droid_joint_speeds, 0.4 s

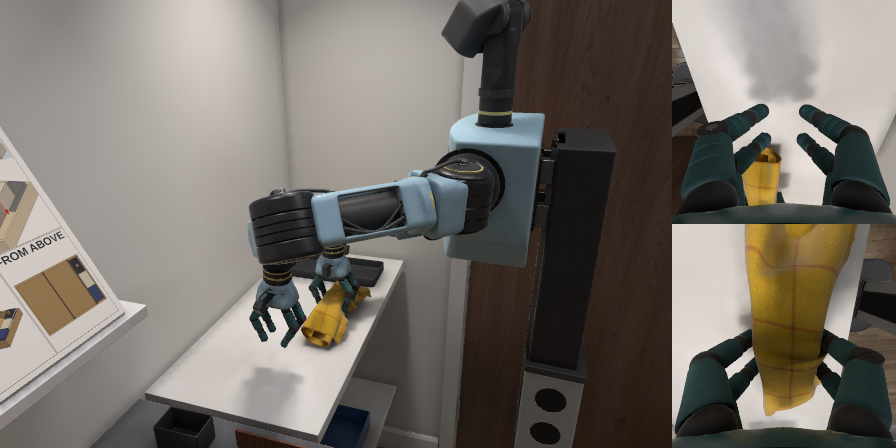R joints 27 11 -50 96 28 -104 -128, 411 -38 55, 0 0 -100, -100 0 0, 52, tips 18 -32 131, 19 37 131, -19 36 131, -19 -32 131. L joints 93 49 -119 110 -102 63 66, 440 201 100, 7 0 -100, 100 4 7, 31, tips 18 23 131, 19 -24 131, -19 -23 131, -19 23 131. Torso joints 790. Base. Camera -37 970 702, 37 -85 -37, -92 -39 -3

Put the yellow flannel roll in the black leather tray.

[0.10, -0.05, 0.25, -0.18, -0.02, -0.06, 0.26, 0.67, 0.000, 0.000, 0.000, 0.000, 0.000, 0.000, 0.000, 0.000, 0.000, 0.000, 0.000, 0.000, 0.00, 0.00, 0.00, 0.00, 0.00, 0.00, 0.00, 0.73, 0.000, 0.000, 0.000, 0.000, 0.000, 0.000, 0.000, 0.000, 0.000, 0.000, 0.000, 0.000, 0.000, 0.000, 0.000, 0.000]
